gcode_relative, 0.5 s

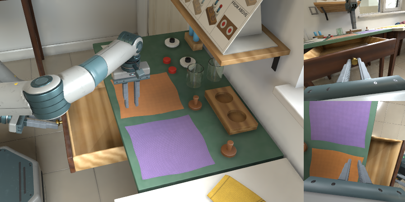R 717 -238 859, 0 0 -100, -100 1 0, 26. L 428 -130 730, 94 -25 -23, -26 -97 0, 27. Base. Camera 502 -1188 1720, 22 72 -66, 96 -29 1

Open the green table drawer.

T2 G91 G1 X-12.3 Y-0.8 Z-0.1 A0.0 B0.0 C0.0 S17.0
